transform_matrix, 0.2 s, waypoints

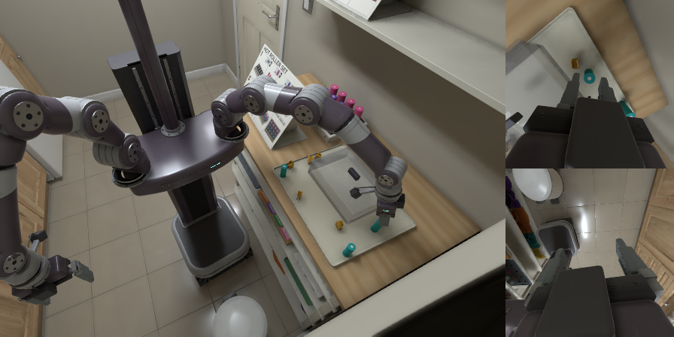R 323 -432 142, 0 0 -100, 0 -100 0, 94. L 596 458 99, 23 19 -96, 63 -78 0, 38. Base. Camera 705 -101 840, -53 31 -79, 51 86 0
right matrix: 1.000 0.000 -0.002 0.323 0.000 -1.000 0.000 -0.432 -0.002 0.000 -1.000 0.142; gripper: 0.094
left matrix: 0.745 0.627 0.227 0.596 0.599 -0.779 0.187 0.458 0.294 -0.003 -0.956 0.099; gripper: 0.038
base: 0.000 0.000 0.000

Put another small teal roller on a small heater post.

right matrix: 1.000 0.000 -0.001 0.322 0.000 -1.000 0.001 -0.432 -0.001 -0.001 -1.000 0.143
left matrix: 0.746 0.623 0.236 0.598 0.595 -0.782 0.187 0.457 0.301 0.001 -0.954 0.090
